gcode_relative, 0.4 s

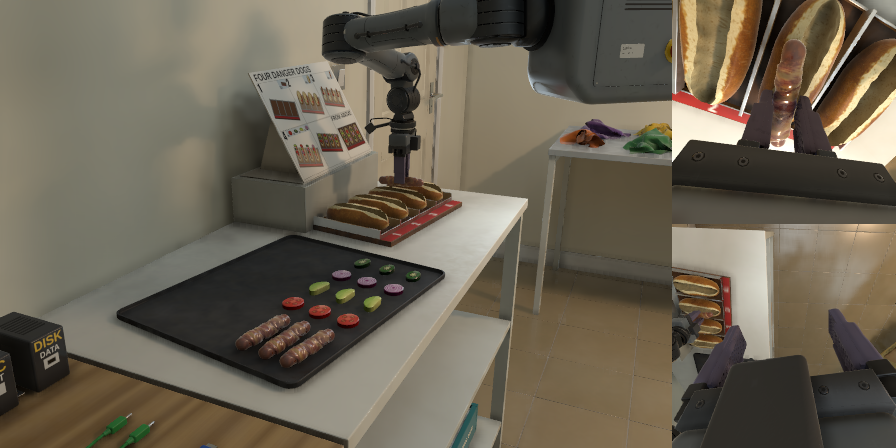R 391 -158 523, 0 0 -100, -50 -87 0, 94. L 470 249 103, -1 0 -100, 79 -61 -1, 26. Base. Camera -1075 874 529, 91 -26 -32, -28 -96 0

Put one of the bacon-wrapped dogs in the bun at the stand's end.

T2 G91 G1 X61.3 Y-56.2 Z-3.3 A-0.1 B0.0 C-10.0 S24.6
